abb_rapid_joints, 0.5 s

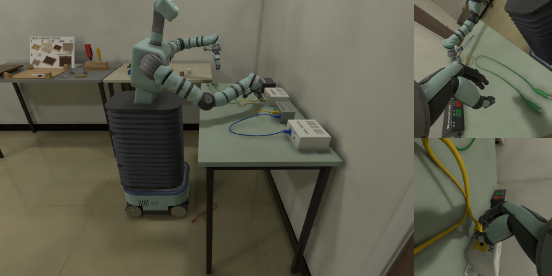R joints 65 18 -21 67 76 -71 -55, 693 -24 836, 59 5 -81, -2 100 5, 10, tips 11 27 104, 20 49 105, 5 50 105. L joints 22 89 2 109 146 -88 -34, 438 348 940, 10 2 -99, -16 99 0, 26, tips 13 -20 105, 20 -59 105, 6 -59 105. Torso joints 167. Base. Camera 350 -1378 1343, 1 87 -50, 100 -1 0
T_ROB_R: MoveAbsJ [64.8,17.9,-21.0,67.1,75.7,-70.9,-54.7], vmax, fine, tool0;
T_ROB_R: g_MoveTo 10.1;
T_ROB_R: Set_thumb [10.9,26.6,104.1];
T_ROB_R: Set_index [19.8,49.0,105.1];
T_ROB_R: Set_middle [5.1,49.5,105.3];
T_ROB_L: MoveAbsJ [21.7,89.3,1.7,108.8,145.8,-88.1,-33.6], vmax, fine, tool0;
T_ROB_L: g_MoveTo 26.3;
T_ROB_L: Set_thumb [12.6,-19.8,104.6];
T_ROB_L: Set_index [20.4,-58.9,104.9];
T_ROB_L: Set_middle [5.5,-58.6,105.1];
Set_torso [167.2];
Set_base [0.0,0.0,0.0];

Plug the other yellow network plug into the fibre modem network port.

T_ROB_R: MoveAbsJ [64.9,17.2,-20.1,64.4,74.9,-65.9,-61.8], vmax, fine, tool0;
T_ROB_R: g_MoveTo 0.0;
T_ROB_R: Set_thumb [13.4,40.5,99.2];
T_ROB_R: Set_index [18.8,43.5,103.2];
T_ROB_R: Set_middle [4.9,41.4,101.0];
T_ROB_L: Set_thumb [12.6,-19.1,103.7];
T_ROB_L: Set_middle [5.3,-59.1,105.1];
Set_base [0.0,-0.2,0.0];
